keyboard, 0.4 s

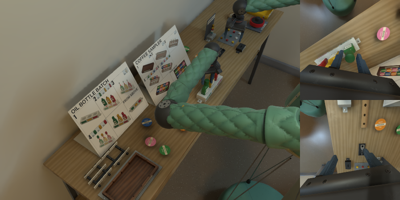R 501 1071 1435, 0 100 0, -92 0 40, 80. L 313 1143 1131, 1 100 -8, -98 -1 -20, 40. Base. Camera 1270, -1 75 66, 100 1 0

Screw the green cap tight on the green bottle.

R> d3 f1 w5 L> w1 i3 q46 j2
